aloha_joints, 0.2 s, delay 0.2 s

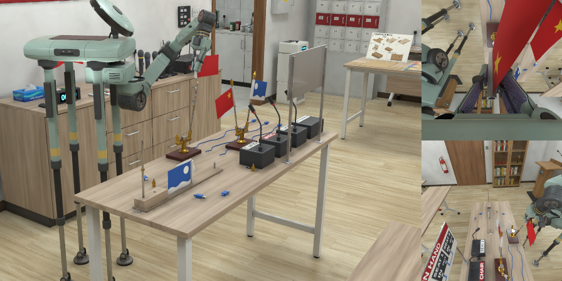R joints -67 120 52 93 29 110 -119, 546 -25 1193, -19 -34 -92, 88 -48 0, 12. Torso joints 601. Base. Camera 836 -2488 1625, -8 95 -31, 100 9 1
[-1.163, 2.102, 0.909, 1.630, 0.500, 1.927, -2.082, 0.10, 0.601, 0.000, 0.000, 0.000]

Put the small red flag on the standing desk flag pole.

[-1.128, 2.085, 0.904, 1.617, 0.558, 1.888, -2.237, 0.05, 0.602, 0.000, 0.000, 0.000]
